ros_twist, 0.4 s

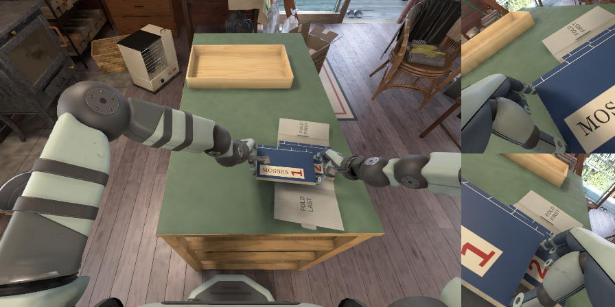R 485 -275 876, 5 38 -93, 99 -13 0, 54, tips 11 -7 103, 13 81 106, 5 37 63, -8 34 56. L 524 -80 875, -3 -36 -93, -99 11 -1, 61, tips 14 11 103, 13 -88 104, 5 -37 63, -9 -33 55. Base. Head 0 54. Camera 128 -2 1458, 58 0 -81, 0 -100 0

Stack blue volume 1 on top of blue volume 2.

right_twist: {linear: {x: 0.071, y: -0.160, z: -0.013}, angular: {x: -0.01, y: 0.02, z: -0.12}}
right_gripper: {position: 0.051}
right_thumb: {thumb_x: -0.002, thumb_y: -0.004, thumb_z: -0.002}
right_index: {index_x: 0.001, index_y: 0.004, index_z: 0.000}
right_middle: {middle_x: 0.000, middle_y: 0.000, middle_z: 0.000}
right_ring: {ring_x: 0.000, ring_y: 0.000, ring_z: 0.000}
left_twist: {linear: {x: 0.095, y: -0.160, z: -0.011}, angular: {x: 0.00, y: 0.01, z: -0.13}}
left_gripper: {position: 0.058}
left_thumb: {thumb_x: -0.001, thumb_y: 0.000, thumb_z: 0.001}
left_index: {index_x: -0.004, index_y: 0.000, index_z: 0.000}
left_middle: {middle_x: 0.000, middle_y: 0.000, middle_z: 0.000}
left_ring: {ring_x: 0.000, ring_y: 0.000, ring_z: 0.000}
cmd_vel: {linear: {x: 0.000, y: 0.000}, angular: {z: 0.000}}
head: {pan: 0.00, tilt: 0.00}
